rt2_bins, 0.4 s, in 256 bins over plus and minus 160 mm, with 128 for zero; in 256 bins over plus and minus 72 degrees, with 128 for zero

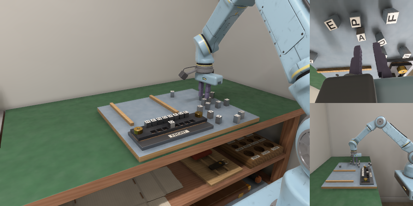R 591 -183 71, 0 0 -100, -99 -11 0, 21. Camera -37 391 363, 81 -46 -37, -50 -87 0

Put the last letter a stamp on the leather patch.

0 134 118 126 128 128 129 181
